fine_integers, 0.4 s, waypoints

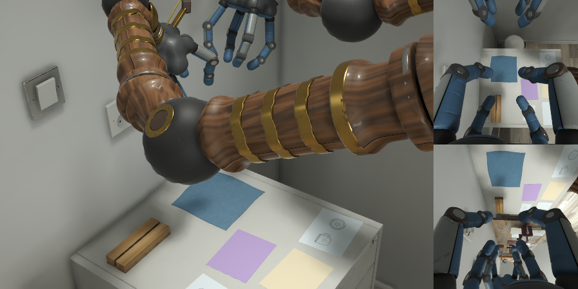R 821 -254 1144, 3 51 -86, -72 60 34, 74, tips 0 -47 179, 47 0 179, 0 46 179, -46 0 179. L 821 -84 1144, 1 -51 -86, -70 -61 36, 74, tips 0 47 179, 46 0 179, 0 -47 179, -47 0 179. Camera 67 759 1775, 52 -64 -57, -80 -60 -5
82111,-25436,114427,-11052,25994,6979,7367,0,-4733,17936,4656,2,17919,2,4594,17920,-4633,3,17872,82107,-8414,114433,24367,-9962,2834,7377,0,4678,17874,4611,0,17855,-1,-4659,17879,-4658,3,17876

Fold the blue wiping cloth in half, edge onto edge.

82069,-25439,103968,-11046,25998,6982,7369,0,-4725,17938,4630,1,17928,2,4633,17930,-4657,2,17934,82035,-8396,104023,24371,-9955,2826,7418,0,4702,17879,4651,0,17866,-1,-4628,17865,-4627,2,17862
